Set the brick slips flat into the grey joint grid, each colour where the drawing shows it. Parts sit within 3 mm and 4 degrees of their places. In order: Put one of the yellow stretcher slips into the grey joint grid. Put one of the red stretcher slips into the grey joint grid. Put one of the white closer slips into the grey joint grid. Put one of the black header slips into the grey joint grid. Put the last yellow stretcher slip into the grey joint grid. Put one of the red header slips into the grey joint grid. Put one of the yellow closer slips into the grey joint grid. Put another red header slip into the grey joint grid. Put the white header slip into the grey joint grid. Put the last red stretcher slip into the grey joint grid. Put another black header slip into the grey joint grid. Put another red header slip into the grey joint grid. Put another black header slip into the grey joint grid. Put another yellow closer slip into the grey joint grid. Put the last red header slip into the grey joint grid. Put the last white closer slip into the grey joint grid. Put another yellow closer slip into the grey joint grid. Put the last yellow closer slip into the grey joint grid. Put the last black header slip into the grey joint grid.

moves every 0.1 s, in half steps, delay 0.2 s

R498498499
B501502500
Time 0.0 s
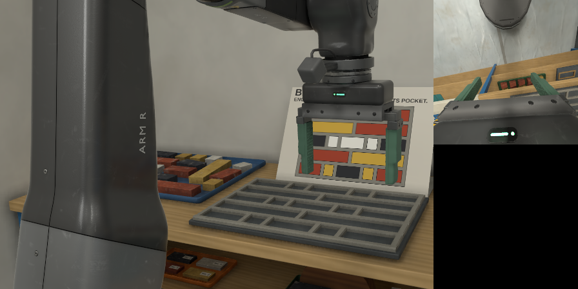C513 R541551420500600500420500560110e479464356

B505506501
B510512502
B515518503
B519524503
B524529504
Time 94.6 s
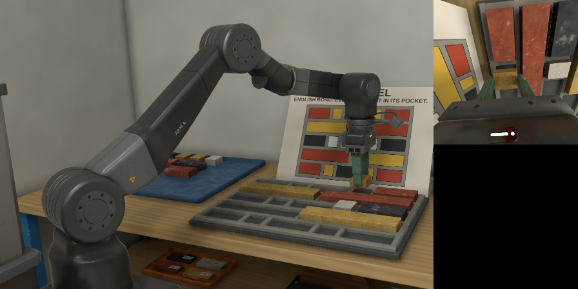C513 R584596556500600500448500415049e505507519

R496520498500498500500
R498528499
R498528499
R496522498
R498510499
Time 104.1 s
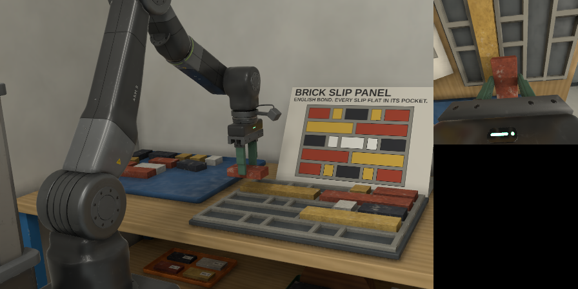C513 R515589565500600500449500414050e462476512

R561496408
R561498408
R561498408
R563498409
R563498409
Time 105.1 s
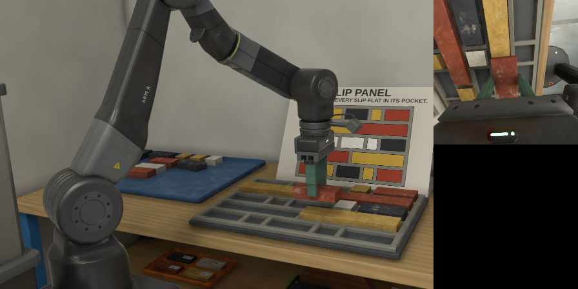C513 R551589515500600500449500414050e479475493

R551516423
R540520438
R528522456
R518520471
R508512486
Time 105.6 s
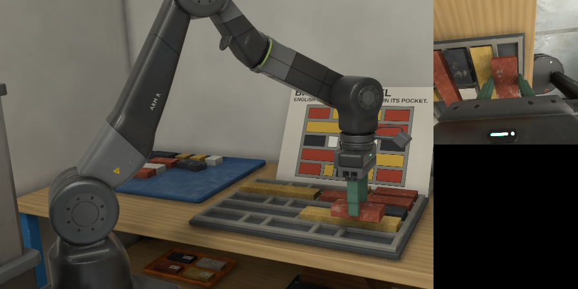C513 R566593493500600500449500414050e491480485

hold
hold
hold
hold
hold
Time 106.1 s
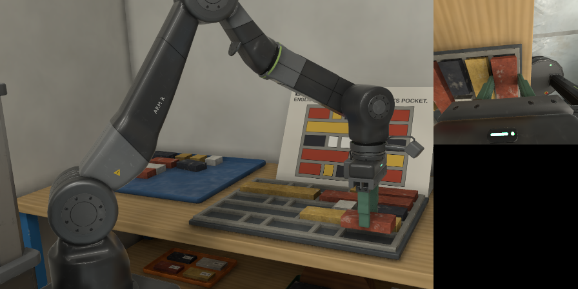C513 R569596489500600500449500414050e494482484

R497496501
R495498502
R495498502
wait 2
R497508501500502500500
R497520501
R498528499
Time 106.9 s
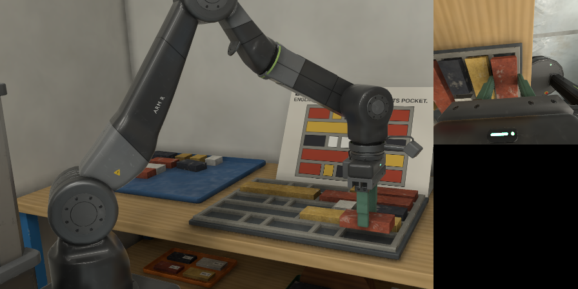C513 R568596490500600500449500414050e494482484

R498528499
R497520501
R497510501
R496502498
hold
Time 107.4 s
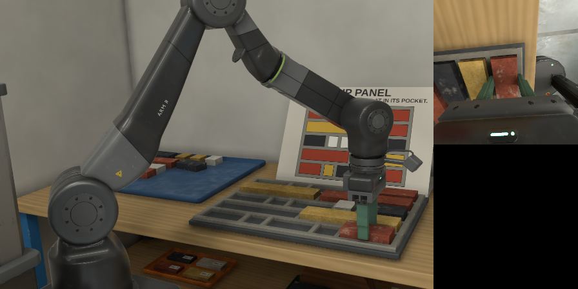C513 R569603490500600500448500415050e497485486

hold
hold
R497500501500500500515
R497500501500500500505
hold
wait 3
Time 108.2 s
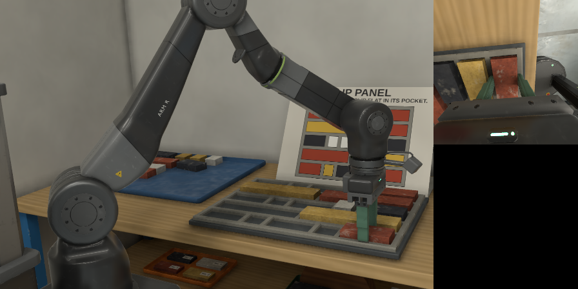C513 R568604490500600500448500415055e498485486

hold
R498498499
R498490499
R498474499
R492458507500502500500
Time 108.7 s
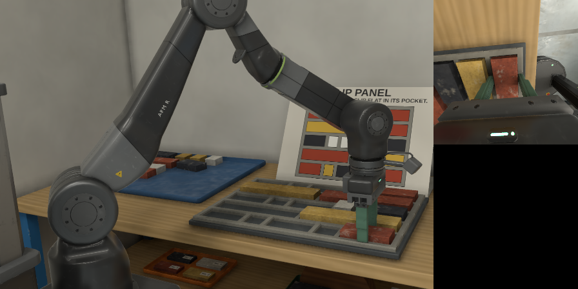C513 R568604490500600500448500415055e498485486

R480452521500506500500
R463456544500512500500
R443466567500520500500
R433478582500524500500
R431488586500524500500
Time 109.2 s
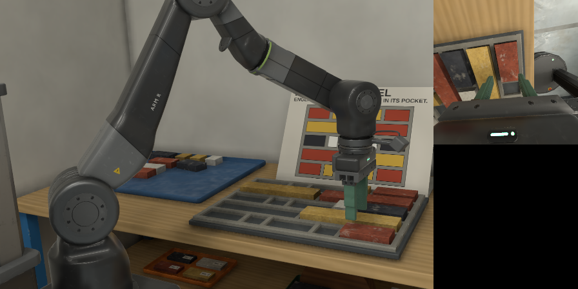C513 R563593497500600500442500418055e490480486

R431494586500524500540
R429498587502524501540
R429498587502524501540
R429498587500524500540
R429498587500524500540
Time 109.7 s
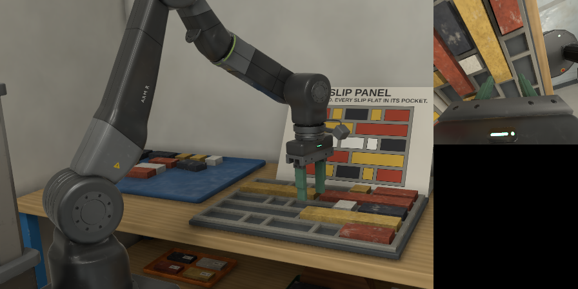C513 R544591521500600500425500434055e477475494

R430498587502524501536
R431498586502526501500
R430500585502526501500
R429500587502524501500
R430498587502524501500
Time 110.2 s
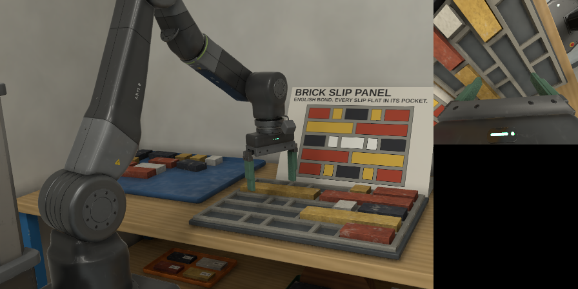C513 R525591545500600500411500454109e467474502

R431498586500524500500
R431498586500524500500
R430500585502524501500
R431498586502524501500
R431498586502524501500
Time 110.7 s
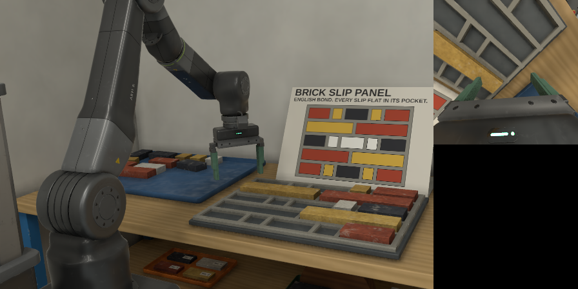C513 R505591569501600499403500476109e459475512

R431500586502524501500
R430498585502524501500
R430498585502524501500
R432498584502524501500
R432500584502526501500
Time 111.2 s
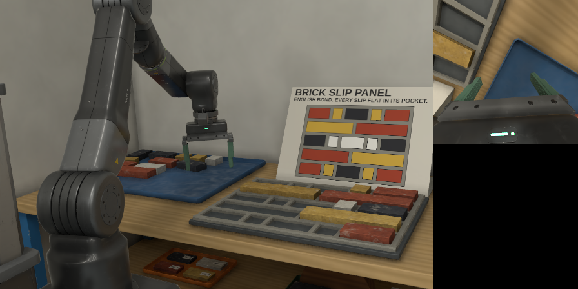C513 R486591593501600500400501499109e451480524

R431500586500526500500
R431498586500524500500
R431498586502524501500
R432498584502524501500
R432500584502524501500
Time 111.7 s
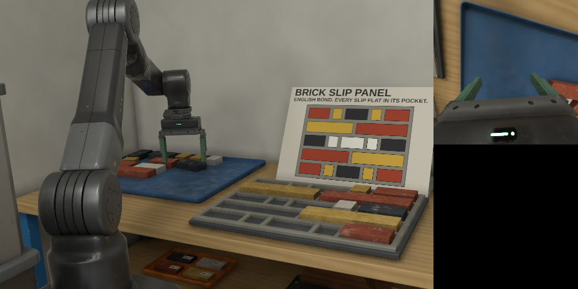C513 R467591617501600499403501523109e442489537

R434500585502524501500
R434502585502522501500
R432506584502518501500
R436512577502512501500
R447516565
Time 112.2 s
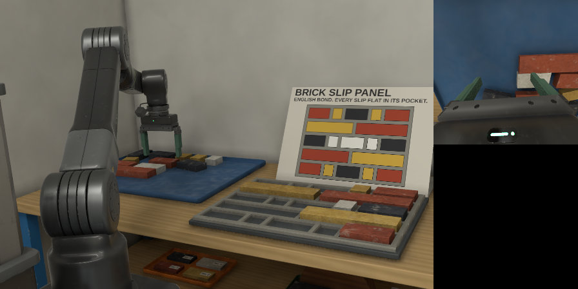C513 R448592641500600500410501544109e433504552

R460518549
R473520533
R485516519
R494506506
hold
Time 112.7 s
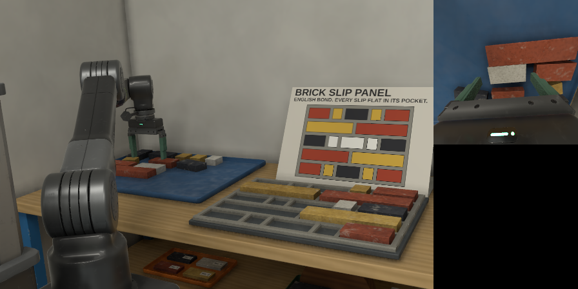C513 R436597656500600500412500548109e426523564

R501496498500500500500
R501498498
hold
hold
hold
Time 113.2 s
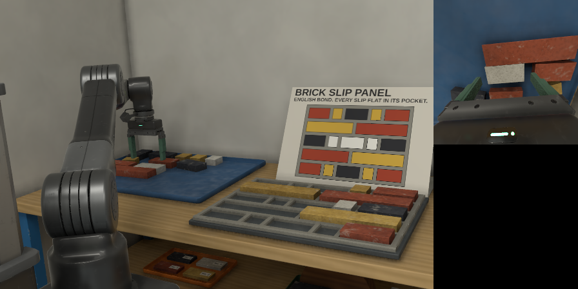C513 R435597656500600500412500548109e426526565

R505496496
hold
hold
R500498496
hold
R499500497
